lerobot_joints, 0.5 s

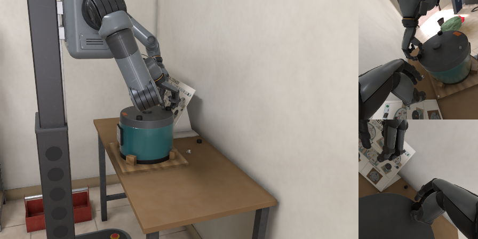R joints 20 19 -73 108 -12 -84 74, 399 74 237, 0 0 -100, 99 14 0, 28, tips 17 25 124, 26 69 125, 6 69 124, -13 40 66. L joints 56 91 -88 123 117 -30 -63, 409 249 273, 0 0 -100, -17 99 0, 29, tips 17 -24 123, 26 -70 125, 6 -69 124, -13 -40 67. Torso joints 837. Base. Camera -116 -1300 682, 36 87 -33, 93 -37 5
{"right_j1.pos": 19.8, "right_j2.pos": 18.7, "right_j3.pos": -73.4, "right_j4.pos": 108.2, "right_j5.pos": -11.7, "right_j6.pos": -83.5, "right_j7.pos": 73.7, "right_grip.pos": 29, "right_thumb_x.pos": 17.4, "right_thumb_y.pos": 24.6, "right_thumb_z.pos": 123.7, "right_index_x.pos": 25.5, "right_index_y.pos": 68.9, "right_index_z.pos": 124.6, "right_middle_x.pos": 5.6, "right_middle_y.pos": 69.4, "right_middle_z.pos": 124.1, "right_ring_x.pos": -13.1, "right_ring_y.pos": 40.4, "right_ring_z.pos": 66.2, "left_j1.pos": 56.2, "left_j2.pos": 91.3, "left_j3.pos": -87.9, "left_j4.pos": 123.0, "left_j5.pos": 117.0, "left_j6.pos": -30.5, "left_j7.pos": -62.8, "left_grip.pos": 30, "left_thumb_x.pos": 16.8, "left_thumb_y.pos": -24.0, "left_thumb_z.pos": 123.4, "left_index_x.pos": 25.6, "left_index_y.pos": -69.7, "left_index_z.pos": 124.6, "left_middle_x.pos": 5.6, "left_middle_y.pos": -69.2, "left_middle_z.pos": 124.1, "left_ring_x.pos": -13.1, "left_ring_y.pos": -40.0, "left_ring_z.pos": 66.6, "t1.pos": 836.7, "forward.pos": 0.0, "left.pos": 0.0, "turn_left.pos": 0.0}

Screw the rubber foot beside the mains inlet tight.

{"right_j1.pos": 38.9, "right_j2.pos": 38.8, "right_j3.pos": -79.1, "right_j4.pos": 115.6, "right_j5.pos": 29.9, "right_j6.pos": -47.7, "right_j7.pos": 24.5, "right_grip.pos": 30, "right_thumb_x.pos": 17.3, "right_thumb_y.pos": 24.7, "right_thumb_z.pos": 123.7, "right_index_x.pos": 25.1, "right_index_y.pos": 69.0, "right_index_z.pos": 124.6, "right_middle_x.pos": 5.6, "right_middle_y.pos": 69.4, "right_middle_z.pos": 124.1, "right_ring_x.pos": -13.3, "right_ring_y.pos": 40.4, "right_ring_z.pos": 66.4, "left_j1.pos": 56.3, "left_j2.pos": 91.3, "left_j3.pos": -87.9, "left_j4.pos": 123.0, "left_j5.pos": 116.9, "left_j6.pos": -30.6, "left_j7.pos": -62.7, "left_grip.pos": 30, "left_thumb_x.pos": 16.6, "left_thumb_y.pos": -23.8, "left_thumb_z.pos": 123.4, "left_index_x.pos": 25.8, "left_index_y.pos": -69.1, "left_index_z.pos": 124.6, "left_middle_x.pos": 5.6, "left_middle_y.pos": -69.4, "left_middle_z.pos": 124.1, "left_ring_x.pos": -13.2, "left_ring_y.pos": -40.0, "left_ring_z.pos": 66.7, "t1.pos": 836.1, "forward.pos": 0.0, "left.pos": 0.0, "turn_left.pos": 0.0}
